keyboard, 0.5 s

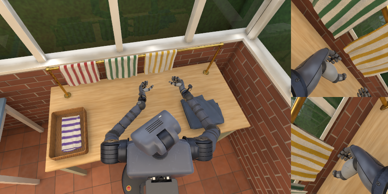R 262 1132 818, -87 6 49, 49 21 84, 50, tips 15 14 124, 21 79 126, 4 79 125, -12 80 122, -28 81 109. L 68 1135 772, 72 7 69, 69 -21 -70, 50, tips 15 -14 125, 21 -79 125, 4 -80 125, -13 -80 122, -28 -81 109. Base. Camera 1273, 3 87 50, 100 -3 0

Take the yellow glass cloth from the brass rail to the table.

R> a15 f7 w64 k1 q2 j5 L> a10 f6 w64 e2 l5
